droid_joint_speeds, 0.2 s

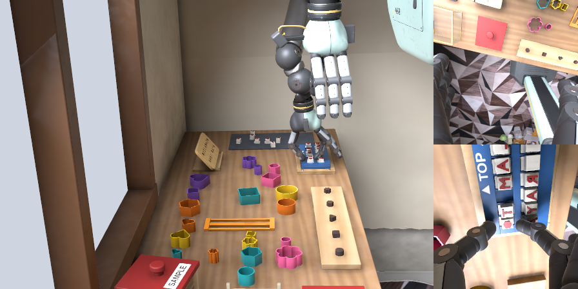R joints 75 58 -120 120 -59 -22 -24, 303 -289 48, -11 -1 -99, -98 16 10, 23, tips 0 -21 144, 23 87 140, 0 20 146, -23 87 141. L joints -14 134 16 125 -60 32 -124, 417 357 409, 0 0 -100, 0 -100 0, 126, tips 0 76 145, 23 -74 147, 0 -74 147, -23 -74 147. Torso joints 800. Base. Camera 688 1465 726, -6 -94 -33, -100 8 -5

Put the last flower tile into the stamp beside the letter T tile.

[0.01, 0.02, 0.00, 0.02, -0.02, 0.00, 0.01, 0.83, 0.000, 0.010, -0.005, 0.000, 0.022, -0.016, 0.000, -0.005, 0.004, 0.000, 0.020, -0.015, 0.00, 0.00, 0.00, 0.00, 0.00, 0.00, 0.00, 0.00, 0.000, 0.000, 0.000, 0.000, 0.000, 0.000, 0.000, 0.000, 0.000, 0.000, 0.000, 0.000, 0.000, 0.000, 0.000, 0.00]
